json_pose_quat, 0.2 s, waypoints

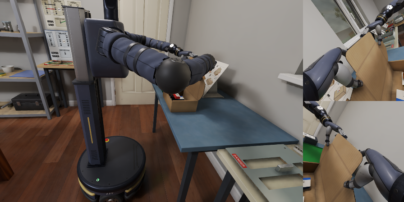R 564 -86 989, 29 54 -79, 47 64 61, 77, tips 16 0 124, 23 93 125, 7 92 125, -10 40 66, -21 39 60. L 566 105 989, 29 -54 -79, -46 65 -61, 77, tips 15 0 124, 23 -93 125, 6 -93 125, -10 -41 66, -21 -39 60. Base. Camera 148 -846 1182, 14 89 -44, 99 -13 6
{"right": {"position": [0.564, -0.086, 0.989], "rotation": [0.064, 0.280, 0.904, 0.316], "gripper": 0.077, "thumb": [0.016, 0.000, 0.124], "index": [0.023, 0.093, 0.125], "middle": [0.007, 0.092, 0.125], "ring": [-0.010, 0.040, 0.066], "little": [-0.021, 0.039, 0.060]}, "left": {"position": [0.566, 0.105, 0.989], "rotation": [0.061, -0.278, 0.905, -0.317], "gripper": 0.077, "thumb": [0.015, 0.000, 0.124], "index": [0.023, -0.093, 0.125], "middle": [0.006, -0.093, 0.125], "ring": [-0.010, -0.041, 0.066], "little": [-0.021, -0.039, 0.060]}, "base": [0.000, 0.000, 0.000]}

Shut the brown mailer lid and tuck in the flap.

{"right": {"position": [0.566, -0.086, 0.989], "rotation": [0.059, 0.269, 0.908, 0.317], "thumb": [0.015, 0.000, 0.124], "middle": [0.007, 0.093, 0.125]}, "left": {"position": [0.566, 0.104, 0.989], "rotation": [0.057, -0.266, 0.908, -0.317], "thumb": [0.015, -0.001, 0.124], "little": [-0.021, -0.039, 0.059]}}
